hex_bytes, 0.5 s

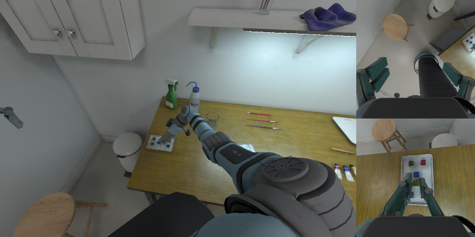R -78 651 486, -56 83 -5, 16 17 97, 18. L -482 299 228, 0 100 0, 81 0 58, 120. Camera 695, 0 71 70, 100 0 0

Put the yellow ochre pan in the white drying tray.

7BD81989580C7EE803C04800800800800800800000
